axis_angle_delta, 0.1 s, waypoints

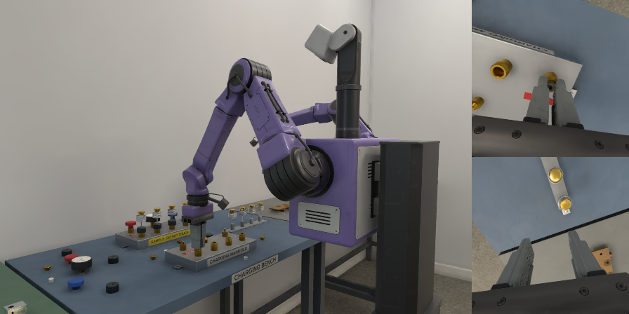R 577 -385 238, 0 0 -100, 98 -18 0, 50. L 435 189 71, 0 0 -100, -11 99 0, 11. Base. Camera -340 908 405, 65 -75 -6, -76 -65 0

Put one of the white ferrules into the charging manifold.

right position: 0.0 0.0 0.0
left position: 0.0 0.0 0.0; gripper: 3.1
